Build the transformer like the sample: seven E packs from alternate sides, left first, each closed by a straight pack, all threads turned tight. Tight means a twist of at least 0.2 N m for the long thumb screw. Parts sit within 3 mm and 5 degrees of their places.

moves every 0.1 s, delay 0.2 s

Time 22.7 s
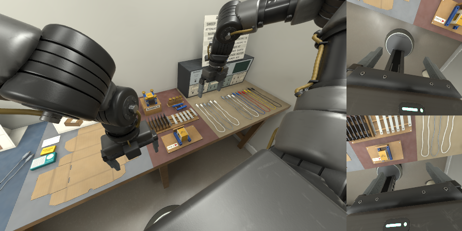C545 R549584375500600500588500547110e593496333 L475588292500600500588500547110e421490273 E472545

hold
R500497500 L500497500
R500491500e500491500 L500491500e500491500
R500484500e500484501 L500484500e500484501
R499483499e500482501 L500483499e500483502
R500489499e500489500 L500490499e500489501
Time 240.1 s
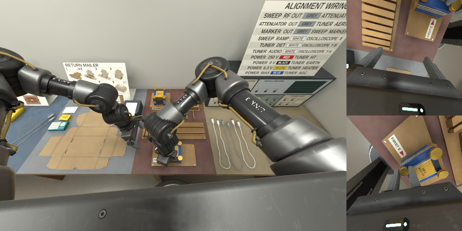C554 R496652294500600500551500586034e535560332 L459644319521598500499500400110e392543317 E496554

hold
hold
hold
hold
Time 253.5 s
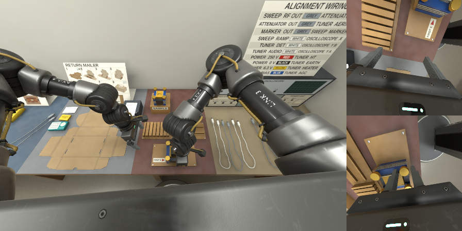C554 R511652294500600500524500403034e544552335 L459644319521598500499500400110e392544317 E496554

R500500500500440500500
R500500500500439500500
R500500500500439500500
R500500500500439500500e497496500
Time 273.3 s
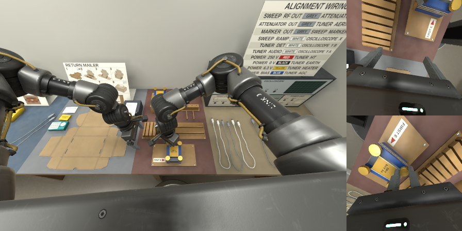C554 R496652314500600500435500576024e545556335 L459644319521598500499500400110e392543317 E496554

R500500500500561501500e499496500
R500500500500562501500
R500500500500561500500
R500500500499557500510e500500500
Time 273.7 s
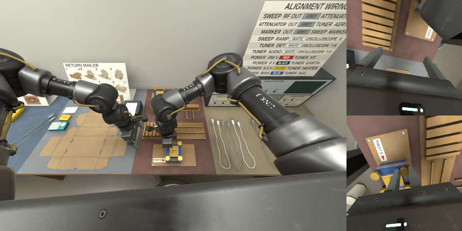C554 R495652314500600501518499598024e546557335 L459644319521598500499500400110e392543317 E496554

R500500500500537500500
R500500500500514500500
Re500498500
hold
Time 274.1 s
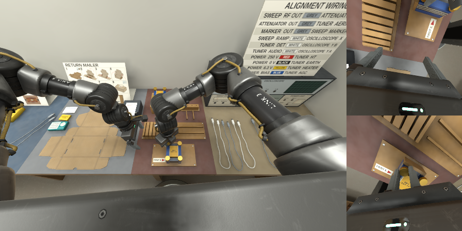C554 R495652314500600500575499567033e545557335 L459643319521598500499500400110e392543317 E496554

hold
hold
hold
hold
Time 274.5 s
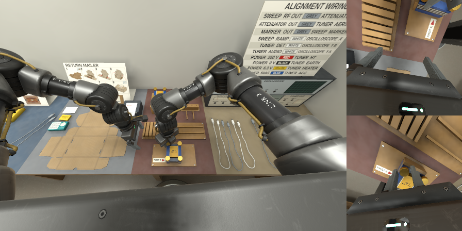C554 R496652314500600500575500566034e545557335 L459644319521598500499500400110e392543317 E496554

R501499500500476500500
R501499500500451500500e497489500
R500500500500441500500
R500500499500440500500
R499499499500439500500e493487499
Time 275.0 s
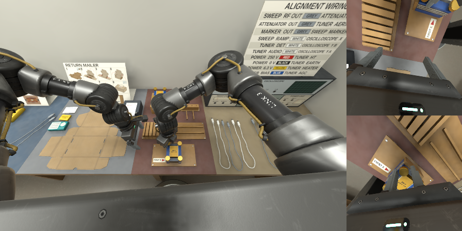C554 R496651314500600500538500592034e544553335 L459643319521598500499500400110e392543317 E496554

R500500499500439500500
R500500500500439500500e493487498
R501500500500440500500
R500499500500440500500e494487498
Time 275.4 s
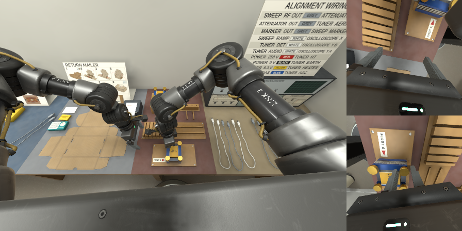C554 R496652314500600500452500588034e542548335 L459643319521598500499500400110e392543317 E496554

R500500500500440500500
R500500500500440500500e499497500
R500500500500439500500
R500500500500439501500e503503501
